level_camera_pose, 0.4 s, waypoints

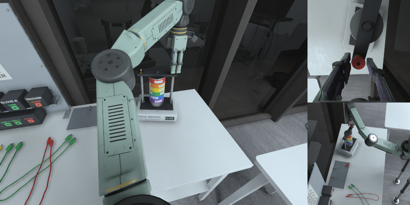R 97 298 583, 0 100 0, -19 0 98, 37. Base. Head -12 42. Camera 1353, 0 67 74, 100 0 0
R524574396500600500481500598037 B500500500 E500500

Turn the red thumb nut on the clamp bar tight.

R524574396500600500415500553038
